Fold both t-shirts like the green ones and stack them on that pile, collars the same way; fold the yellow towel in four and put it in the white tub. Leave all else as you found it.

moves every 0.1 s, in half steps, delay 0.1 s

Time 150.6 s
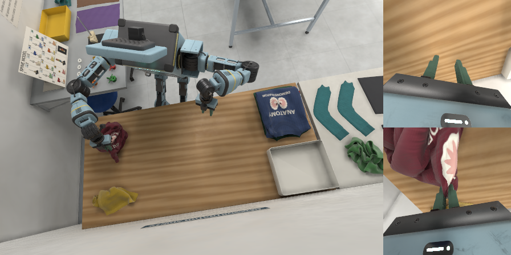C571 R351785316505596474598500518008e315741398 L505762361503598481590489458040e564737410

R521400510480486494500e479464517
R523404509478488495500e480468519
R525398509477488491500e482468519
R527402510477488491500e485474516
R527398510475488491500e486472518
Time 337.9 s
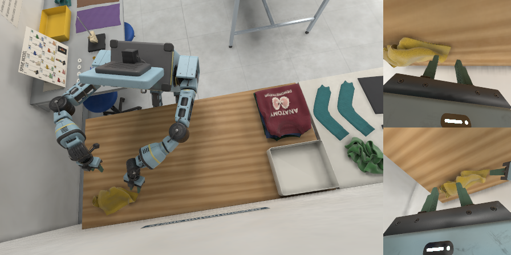C571 R345772283496596471599500486043e307728363 L392803255481582446594500466041e466748328

L500500500
L500502498500500502500
L495510493501500504500
L494520487501502506500e488508502
L489532479501502508500
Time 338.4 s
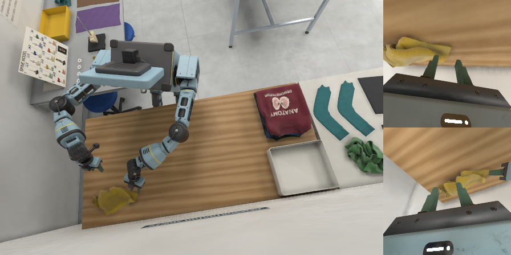C571 R345772283496596471599500486043e307728363 L392804254479581446594502466041e466749328

L488536474504502510500
L489534479504502510500
L492522485501502508500
L495510493
L499502496
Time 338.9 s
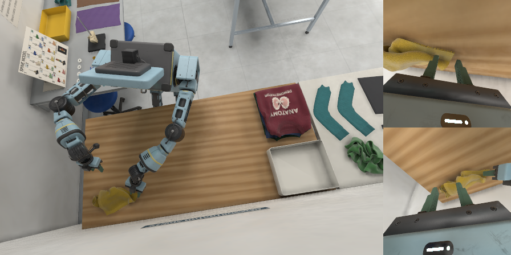C571 R345772283496596471599500486043e307728363 L389812249472581448593509464041e459755330

hold
hold
L500502500
L497512494
L496520490502498500500
L497518492
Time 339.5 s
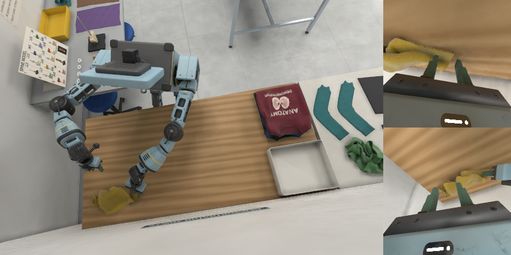C571 R345772283496596471599500486043e307728363 L389814248472581448593510464041e457756331

L497508496500500498500
L500504498
L500504498
L497504496
L497504496
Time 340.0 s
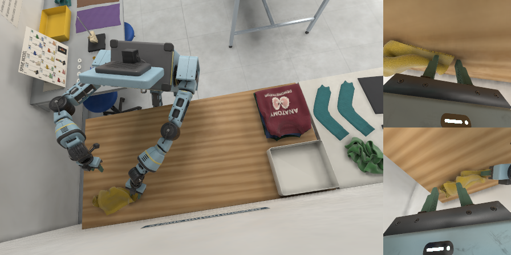C571 R345772283496596471599500486043e307728363 L388816247473581448593509465041e452757333

hold
hold
L500506498
hold
hold
hold
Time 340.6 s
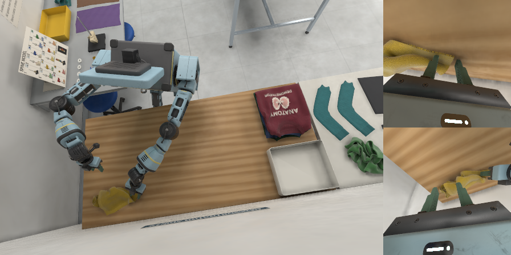C571 R345772283496596471599500486043e307728363 L388816246473581448593509465041e451757334

hold
L498504500500500502460
L496504501
L492504501
L492504503
L494506503
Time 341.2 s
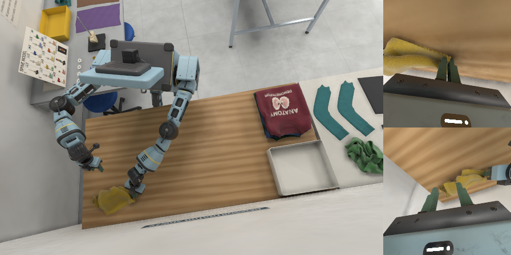C571 R345772283496596471599500486043e307728363 L387816247472581448593510465004e450757334

L492508503
L493508505
L491508505
hold
hold
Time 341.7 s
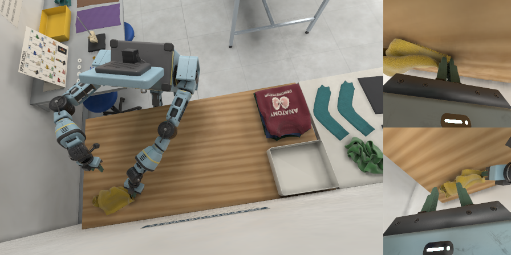C571 R345772283496596471599500486043e307728363 L385816247472581448593510465004e448757335

L498508502
hold
hold
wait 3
L507494509501506492500
L519480519500514488500
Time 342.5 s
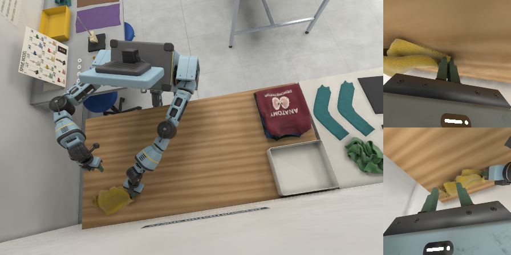C571 R345772283496596471599500486043e307728363 L385816247472581448593510465004e447757335

L535472527500518486500
L546476535500522486500
L553486542502524490500
L558492546505522493500
L564496547507522495500
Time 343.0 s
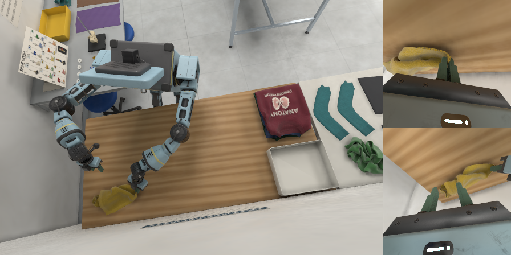C571 R345772283496596471599500486043e307728363 L394811255473584453586499450004e469753328

L566498548507522495500e593486498
L567498550507522495500
L565498551507522495500
L565500551506520497500
L562500549504516497500
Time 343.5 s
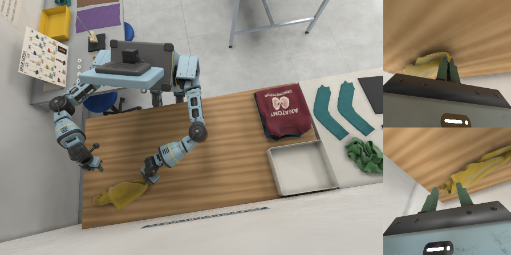C571 R345772283496596471599500486043e307728363 L412810269469588463575499434004e494751328

L560502549504514497500
L560502549503514495500e568490522
L560502549503514495500e566488524
L558502548504514497500e563490527
L547502539504512497500e548496523
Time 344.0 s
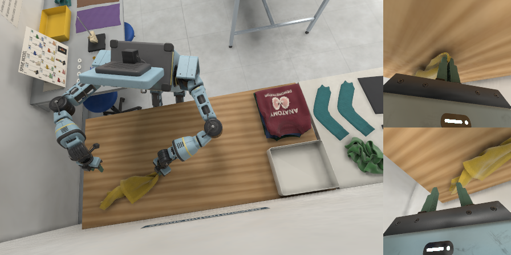C571 R345773283496596471599500486043e307728363 L428810282467589470565499424004e514749334

L530500526502508498500
L514502514502504498500
L505502503502502500500
hold
hold
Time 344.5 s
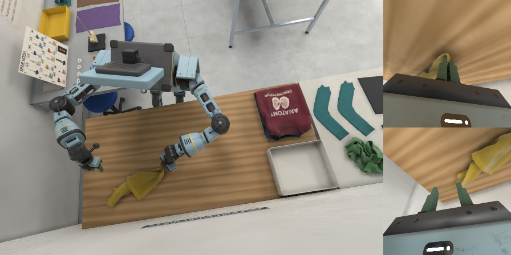C571 R345772283496596471599500486043e307728363 L436811289466590474560500420004e522749337

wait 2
L498500500
L496500501500502500500 B500500502
L492500501 B500500504
L486500500500504500500 B501500507
L480500501 B501500509
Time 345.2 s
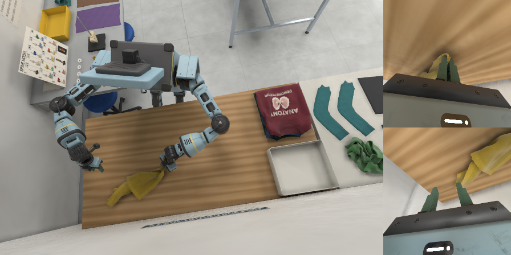C571 R346772282496596471599500486043e307728362 L436811289466590474560500420004e522749338

L476500499500506500500 B501500511
L472500500500506500500 B502501514
L468500502500506500500 B502501516
L464500500500508500500 B502501518
L460500500500510500500 B502500519
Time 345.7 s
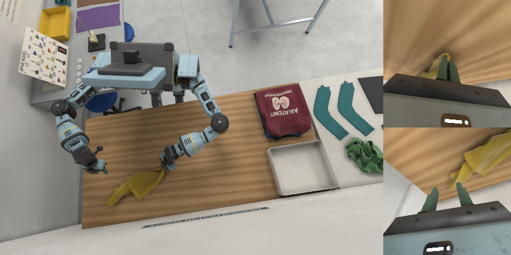C571 R353772278497596471600500491043e311728356 L436811288466590474560500420004e521749339

L456500502500510500500 B502500520
L456500501500508500500e467496484 B502500521
L454500503498508500500 B502501523
L454500502498510500500 B502501524
L452502503500510500500 B502501523
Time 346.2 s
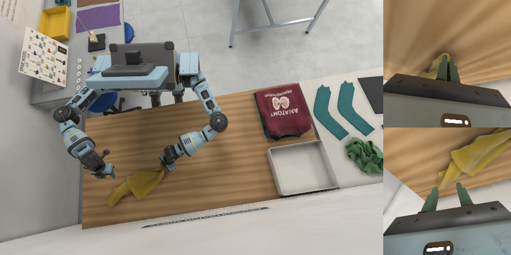C571 R366772272500596471600500499043e318728347 L435811288466590474560499420004e520749341

L452498500500510500500 B503501523
L452500501500510500500 B503501522
L456500501500508500500 B502500522
L458500502500508500500 B502500521
L460498501500508500500e471498488 B502500520
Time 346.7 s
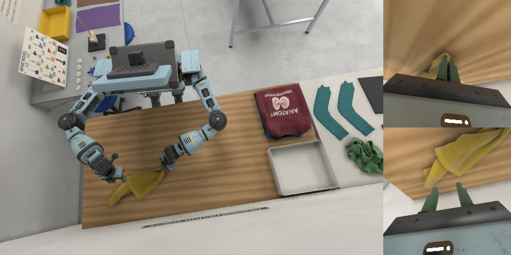C571 R381773266502596471600500507043e326728337 L436811288466590474560500420004e519751344

L464500501500508500500e471496488 B502501518
L468500499500508500500e475498490 B501501516
L472500501500506500500 B501500514
L476500501500504500500 B501500512
L480500501500504500500 B501500510
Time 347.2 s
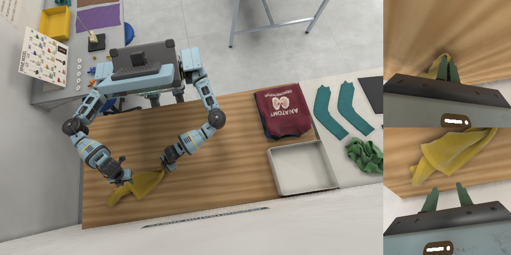C571 R392773263504596471599500514043e333728330 L436811289466590474560500420004e517751346

L486500500500504500500 B501500507
L492500501 B501500505
L496500501
hold
L500500500
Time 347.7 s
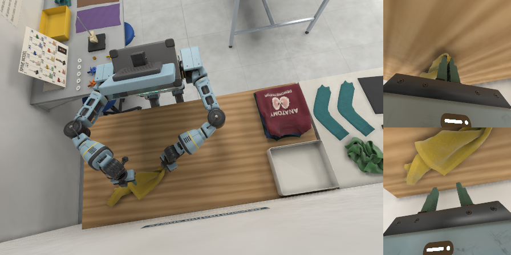C571 R396772262505596471599500516043e335728327 L436811289466590474561500421004e517751347

hold
hold
R495514495498492500497 L500500500
R488530488496482499500
R481546481494472497500
R482558475492466497500
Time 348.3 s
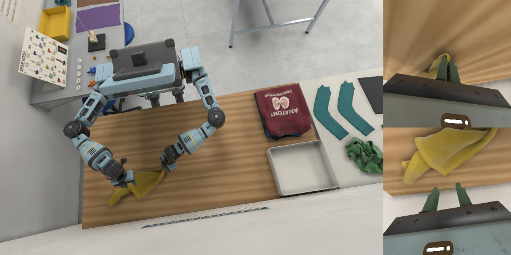C571 R395777260508595470597500525040e334730328 L436811289466590474561500421004e517751347

R486566472492464497500
R492570470493464495500
R499574469495466491500e496542501
R501580468498468488500
R505582468500468488500
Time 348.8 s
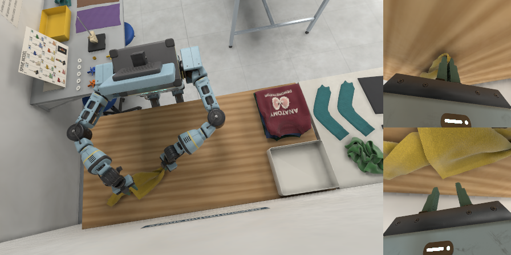C571 R392796252524592469583497555040e329741328 L436811289466590474561499421004e517751347

R505582470500470488500
R508564477500480490500
R506544487501490496500
R507520495
hold
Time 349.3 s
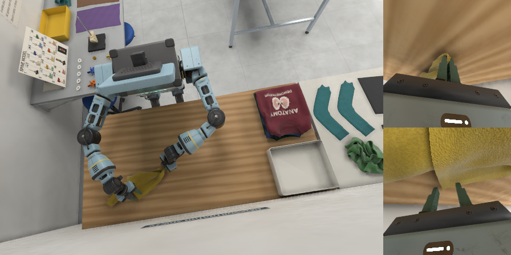C571 R393813246536590475571491570040e336754327 L436811288466590474561499421004e517751347

hold
hold
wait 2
R498498498
hold
hold
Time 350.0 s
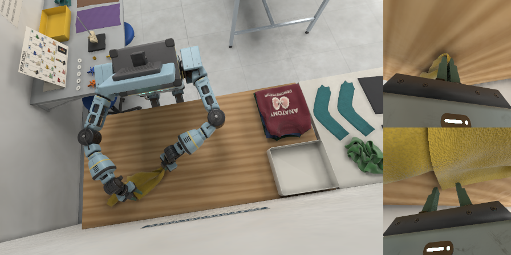C571 R393813246536590475571491570040e337754327 L436811289466590474561500421004e517751347

hold
R502506500
R504516499498500500500
R507520497
R505514497
R502508498
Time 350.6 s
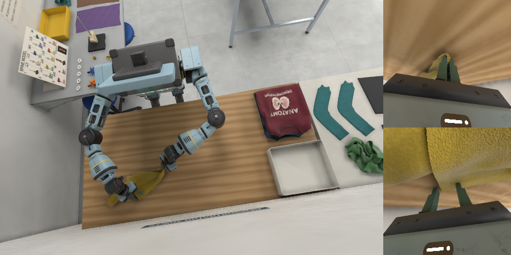C571 R394815246536590474571492570040e338756327 L436811289466590474561500421004e517751347

R502506498
R502506498
R502508498
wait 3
R502506500
hold
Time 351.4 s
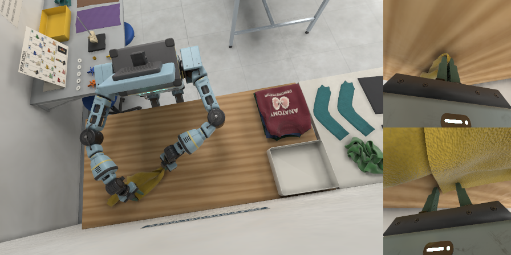C571 R394816245536590474571492570040e338756326 L436811289466590474561499421004e517751347

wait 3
R504508501500500498460
R508508503
R509508505
R507506505
R503508505
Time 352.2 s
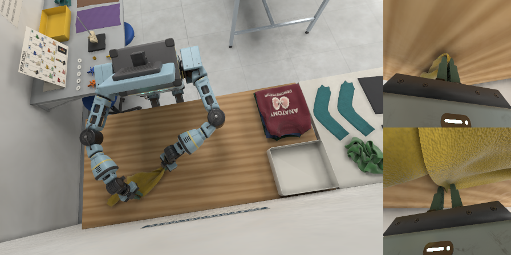C571 R396816246537589474571491570010e338756327 L436811289466590474561499421004e517751347

R503510505
R505510507
R507510509
R505510507
hold
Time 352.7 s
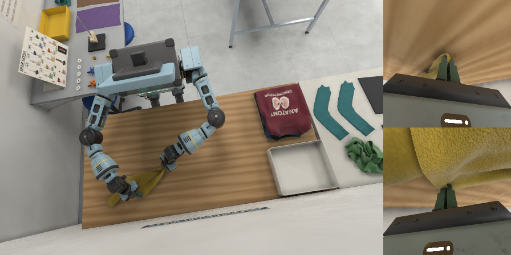C571 R397816247537589473571491569003e337756327 L436811289466590474561499421004e517751347

hold
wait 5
R499488506497500504500 L504488499496496501500
R498462510493502505500 L506474499494492501500
R498430512487504504500 L510454500490490500500
R500412516484506501500 L516440502486490498500
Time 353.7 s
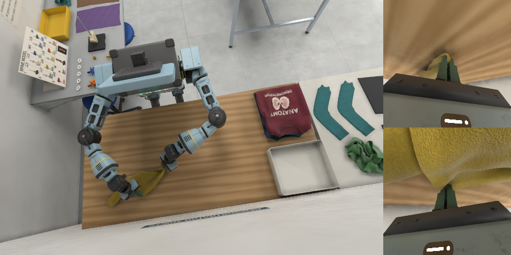C571 R397812248535589471572495569003e335754327 L437808288467589470563498423004e518750348

R501408520483512495500 L522426501483500493500
R504408525483514489500e450464521 L526416502483512489500
R508408528484516485500e454462519 L530408503484516487500e528440516
R510408528482516485500 L530404505482516485500
R510408528482516487500 L530404505482516485500
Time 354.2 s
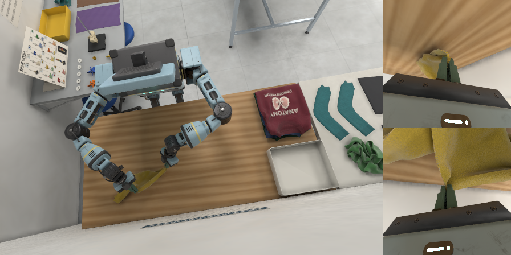C571 R398788254535581454579500561003e322744332 L443787289471586458560483422004e525738351

R510408528482516487500 L530406503482516487500
R512408526482516487500 L530406501481516489500e525452522
R512410526481516489500 L532408501481516489500e524452526
R514408526481516491500 L533406499481516489500
R516410527481516491500 L531410499481516491500
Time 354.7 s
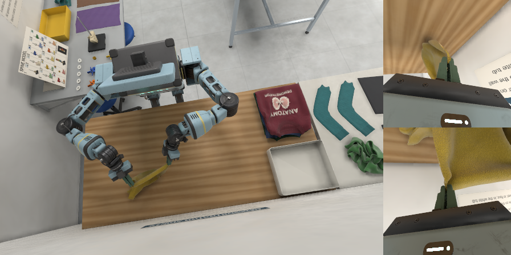C571 R401762262536567435587500549003e316737336 L451761289474581447545462419004e532724357

R518406525481516491500e506464499 L531408499481514491500
R518408525481516491500e510462498 L531408499479514491500e520468527
R518408527481514491500e517464497 L531406499479516491500e518468527
R518408525481514493500e521464493 L531406497481516491500e516470527
R519406523481516495500e530458492 L531408493483514493500e513476522
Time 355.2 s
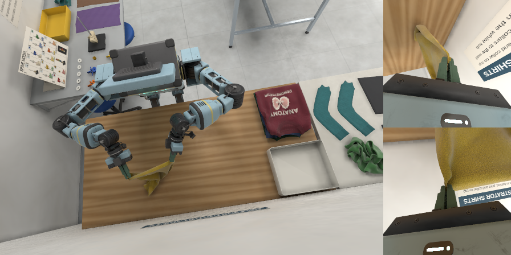C571 R406737269531552420593500536003e318728336 L460736289472573437529444422004e538716364

R522408526483516495500e536454491 L534410491483514495500e511480520
R524408526483516495500e540452492 L534406491483514495500e509482518
R523408524483516495500e541452494 L530406492481514495500e506480515
R520406517483514495500e543452499 L526408492481514495500e500478512
R516406513483514495500e540452502 L521406493483512495500e495478509
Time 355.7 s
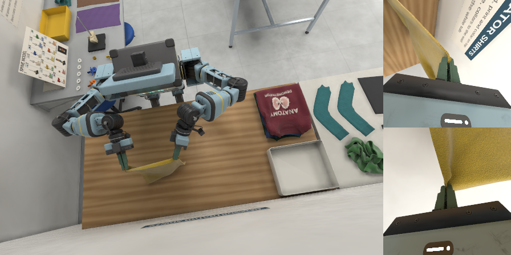C571 R412712276520536409598500522003e328716334 L468710287466563430516431429004e540710369

R513406508484510498500e536454506 L517406497484508498500e487472506
R512402504486506498500e529456509 L514402500486504498500e483466505
R510402502488502498500e525460510 L512404502488500498500e475462504
R508406501488500498500e522462512 L510408502488500498500e473460504
R506426501490500498500e517472511 L506426501490500498500
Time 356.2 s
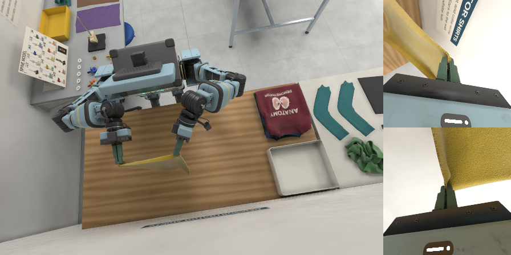C571 R416685278515523404599500515003e337703335 L473684286463555425509422438004e536701371

R502448500 L504448503492500499500
R500476500496502499500 L502476500
R500492500
R500500500500500500500
L500500500
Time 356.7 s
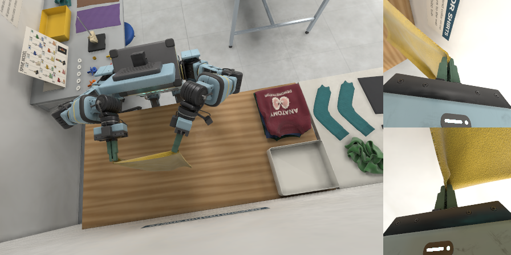C571 R416673278515518403599500515003e340699337 L474672286463551422509419443004e532696371

hold
hold
hold
hold
hold
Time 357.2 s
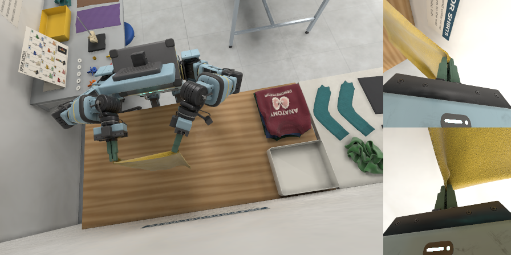C571 R417673278515518403599500516003e340699337 L474672286463551422509419443004e532696371

hold
L500500500
hold
hold
hold
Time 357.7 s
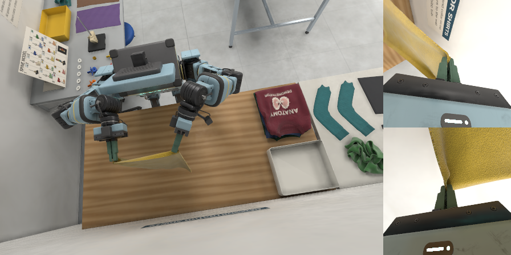C571 R416673278515518403599500516003e340699337 L474672286463551422509419443004e532696371

hold
hold
hold
hold
hold
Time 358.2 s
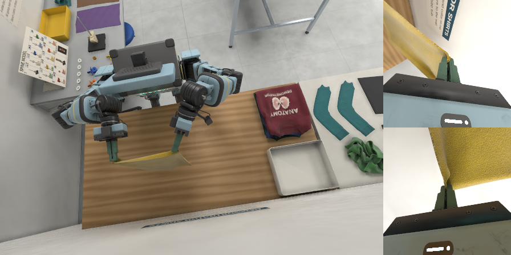C571 R416673278515518403599500516003e340699337 L474672286463551422509419443004e532696371

hold
hold
hold
hold
hold
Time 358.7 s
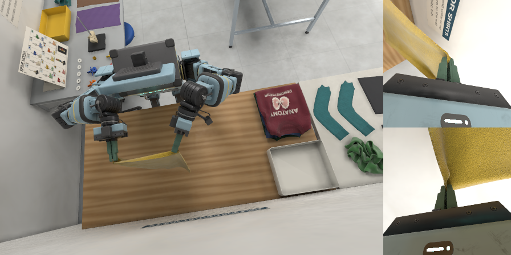C571 R416673278515518403599500516003e340699337 L474672286463551422509419443004e532696371

hold
hold
hold
hold
hold
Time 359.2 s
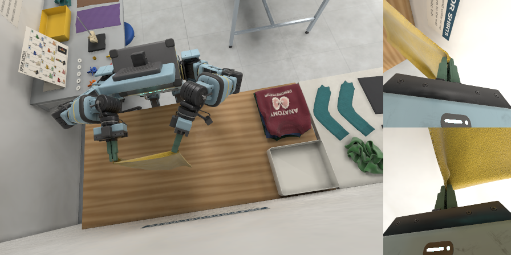C571 R416673278515518403599500516003e340699337 L474672286463551422509419443004e532696371

hold
hold
hold
hold
hold
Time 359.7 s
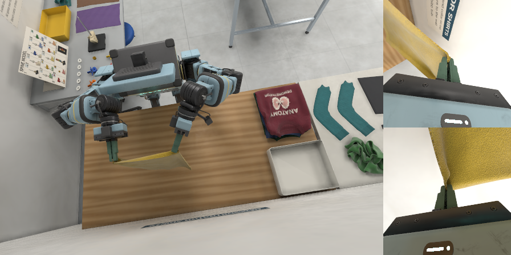C571 R416673278515518403599500516003e340699337 L474672286463551422509419443004e532696371

hold
hold
hold
hold
hold
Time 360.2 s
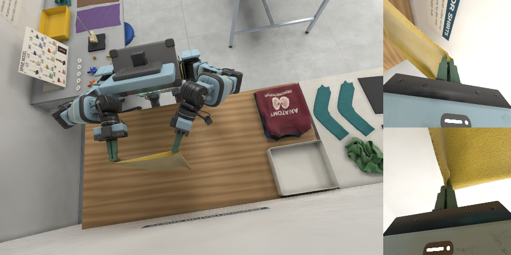C571 R416673278515518403599500516003e340699337 L474672286463551422509419443004e532696371

hold
hold
hold
hold
hold
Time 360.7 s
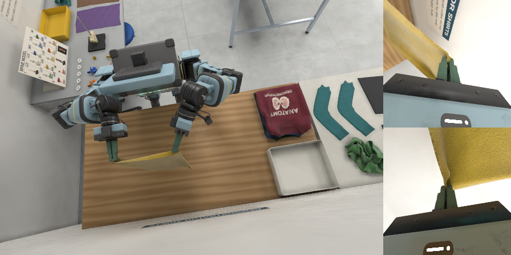C571 R416673278515518403599500516003e340699337 L474672286463551422509419443004e532696371

hold
hold
hold
hold
hold
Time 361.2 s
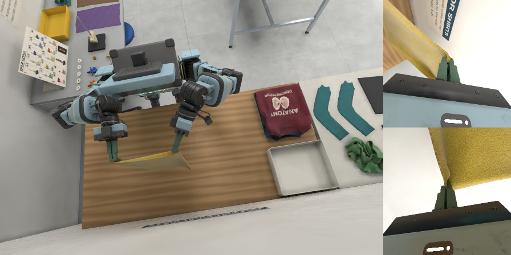C571 R416673278515518403599500516003e340699337 L474672286463551422509419443004e532696371

R501508482 L502508484
R504516464 L505518466
R506528446 L508530449
R508536436498502500500 L512538439500498500500
R508538434e508524485 L512542435
